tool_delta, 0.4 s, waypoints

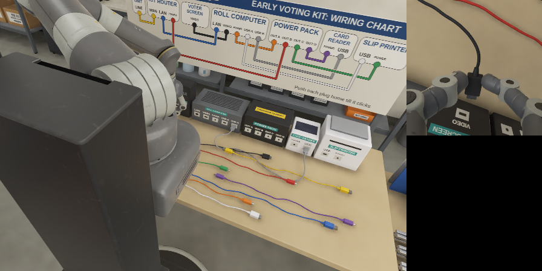R -99 682 907, 3 100 8, -100 3 1, 15, tips 0 -20 176, 30 105 172, 0 19 177, -30 106 172. Base. Camera 775, 4 66 75, 100 -6 0

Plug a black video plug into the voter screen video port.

R473515520503500529485t500510496i500500500m500485494r500503498 B500500500
